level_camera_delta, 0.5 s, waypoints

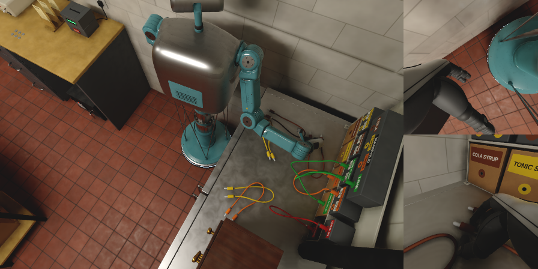R 523 1219 477, 5 81 59, 100 0 -8, 17, tips 17 24 112, 17 70 113, 6 43 73. L -225 1625 972, -27 66 -70, -12 -75 -65, 96, tips 15 12 123, 21 -106 124, 4 -106 125. Base. Camera 2282, -4 92 39, 100 5 0

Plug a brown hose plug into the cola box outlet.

R501502501500500500513t498491495i499509493m500500501 L500500500m500500500 B500500500
